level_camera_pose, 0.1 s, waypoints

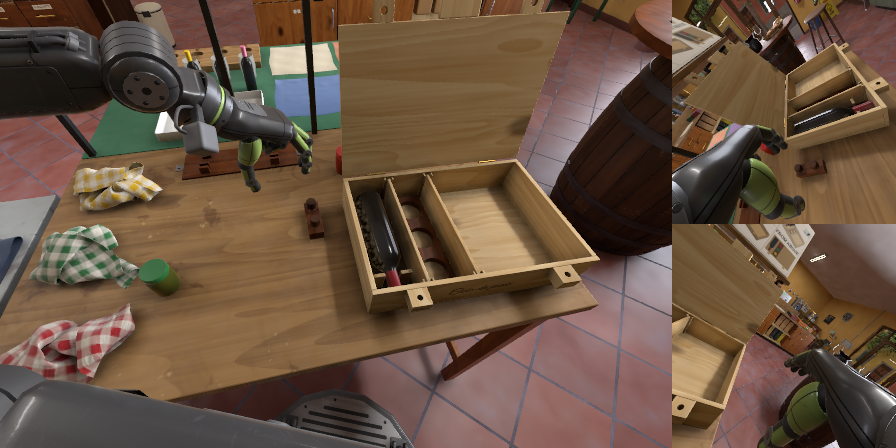R 502 298 225, 3 91 41, 5 -41 91, 96, tips 15 -12 123, 21 106 124, 4 106 125, -13 107 122, -28 104 102. L -93 326 357, 2 100 7, -86 5 -51, 71, tips 15 -6 124, 24 -90 125, 6 -92 125, -10 -40 66, -21 -39 59. Base. Head 10 52. Camera 525, 0 79 62, 100 0 0
R626575306503591541505459591096t500500500i500500500m500500500r500500500l500500500 L477581339502600507414505449071t500500500i500500500m500500500r500500500l500500500 B500500500 E500500

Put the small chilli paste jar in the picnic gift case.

R626575306503591541506459591096 L469584349507600506414509450072t500503500m500502500
